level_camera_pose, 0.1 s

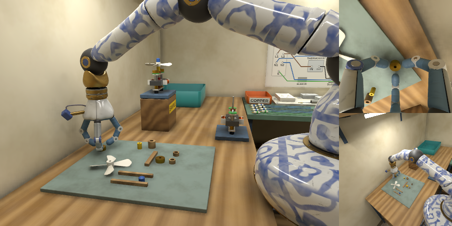R -209 271 697, 0 100 0, -16 0 99, 33, tips 0 -25 132, 22 12 132, -21 12 132. Base. Camera 290, 0 24 97, 100 1 0
R448568424500600500484500599033t500500500i500500500m500500500 B500500500

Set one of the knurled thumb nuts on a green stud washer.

R448570424500600500484499599033t500501500m500499500
